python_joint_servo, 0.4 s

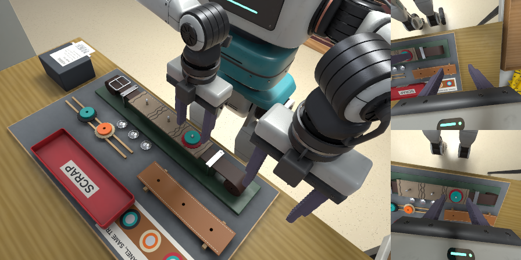R joints 104 -2 -93 82 -76 88 -94, 403 85 123, 0 0 -100, 3 100 0, 65. L joints 107 54 -86 93 101 -106 38, 471 310 202, 0 0 -100, 3 100 0, 78. Torso joints 350. Base. Camera 703 304 602, -50 -35 -79, -65 76 7
right.servo_j([1.810, -0.037, -1.628, 1.433, -1.326, 1.543, -1.649])
right.gripper.move(0.065)
left.servo_j([1.860, 0.947, -1.509, 1.618, 1.762, -1.853, 0.671])
left.gripper.move(0.078)
torso.move(0.350)
base.move(0.000, 0.000, 0.000)

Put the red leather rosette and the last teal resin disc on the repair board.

right.servo_j([1.801, -0.036, -1.634, 1.438, -1.333, 1.534, -1.647])
